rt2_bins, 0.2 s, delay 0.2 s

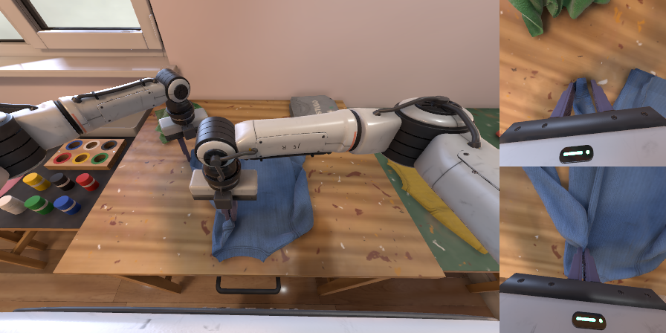R 350 53 857, 0 -1 -100, 0 -100 1, 4. L 580 198 840, 7 4 -100, 48 -88 0, 40. Base. Camera 146 1 1306, 63 1 -77, 1 -100 0

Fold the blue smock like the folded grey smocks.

0 128 128 128 128 128 128 252 128 128 127 128 128 128 191 128 128 128
